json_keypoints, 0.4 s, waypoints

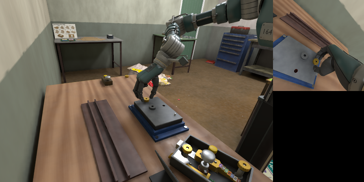R 522 -70 67, 0 -2 -100, 98 22 -1, 29, tips 15 24 124, 24 68 125, 6 69 125, -10 42 58, -22 41 53. Base. Camera 667 450 361, -17 -88 -45, -98 17 4
{"arm": {"points": [522.5, -68.6, 186.6, 498.2, -75.8, 66.8, 545.9, -65.1, 66.5], "thumb": [15.3, 24.4, 124.0], "index": [24.1, 68.1, 125.1], "middle": [5.7, 68.7, 125.0], "ring": [-10.1, 41.7, 58.5], "little": [-22.0, 41.2, 52.9]}, "base": [0.0, 0.0, 0.000]}

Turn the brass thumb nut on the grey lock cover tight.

{"arm": {"points": [522.6, -68.0, 187.7, 506.6, -88.5, 67.8, 537.9, -49.2, 67.5], "thumb": [14.9, 24.2, 124.3], "index": [24.1, 69.5, 125.3], "middle": [6.7, 69.7, 125.0], "ring": [-10.0, 40.9, 64.1], "little": [-21.6, 39.7, 58.2]}, "base": [0.1, 0.1, 0.000]}
